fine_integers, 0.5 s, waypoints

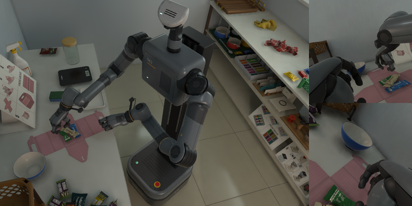R 562 -286 61, 0 0 -100, 100 1 0, 13, tips 17 26 107, 26 67 109, 6 44 75, -13 41 67. L 387 -103 140, 30 -46 -84, -90 14 -40, 13, tips 18 -26 107, 26 -67 109, 6 -44 75, -13 -41 67. Base. Camera 801 630 1209, -50 -47 -73, -74 67 7
56196,-28648,6086,-22136,-22269,-60,1292,1740,2594,10734,2578,6689,10884,560,4384,7470,-1313,4053,6675,38710,-10316,14028,18268,-23412,8824,1261,1751,-2602,10732,2575,-6652,10873,560,-4373,7529,-1313,-4057,6697,0,0,0

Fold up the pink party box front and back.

73933,-31421,4433,-25854,-17992,-39,1266,1664,2602,10724,2554,6706,10890,560,4386,7482,-1312,4050,6605,32183,-21040,7259,22374,-22001,782,1288,1742,-2596,10732,2567,-6613,10868,560,-4375,7541,-1294,-4011,6711,-3,0,-3
